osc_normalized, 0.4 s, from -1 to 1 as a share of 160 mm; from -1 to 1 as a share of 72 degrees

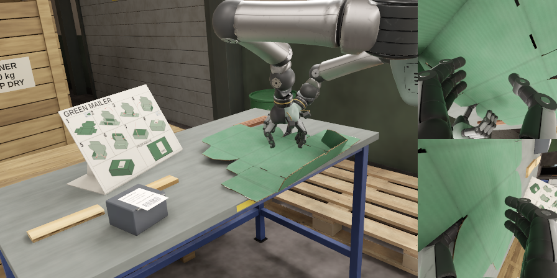R 684 -98 49, 10 81 -58, 9 57 81, 59, tips 0 -40 145, 23 36 147, 0 37 147, -23 37 147. L 521 29 89, 13 -20 -97, 64 77 -7, 70, tips 0 45 145, 23 -43 147, 0 -43 147, -23 -43 147. Base. Camera -277 969 541, 75 -58 -33, -63 -77 -8

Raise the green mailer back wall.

[0.003, 0.001, 0.027, 0.056, -0.009, 0.000, -0.14, 0.000, -0.032, -0.007, 0.000, 0.027, 0.000, 0.000, 0.023, 0.000, 0.000, 0.023, 0.000, 0.080, 0.003, -0.329, -0.001, 0.004, 0.003, -0.12, 0.000, 0.000, 0.000, 0.000, 0.000, 0.000, 0.000, 0.000, 0.000, 0.000, 0.000, 0.000, 0.000, 0.000, 0.000]
